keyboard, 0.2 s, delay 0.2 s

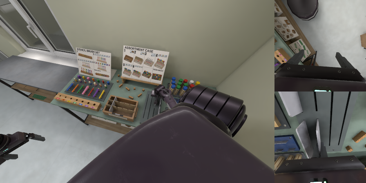R 186 769 481, 8 95 29, -97 0 25, 2. L -556 565 48, 0 100 0, -76 0 -65, 110. Base. Head -41 54. Camera 1632, 0 81 58, 100 0 0

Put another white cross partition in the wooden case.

R> a12 r38 s3 x2
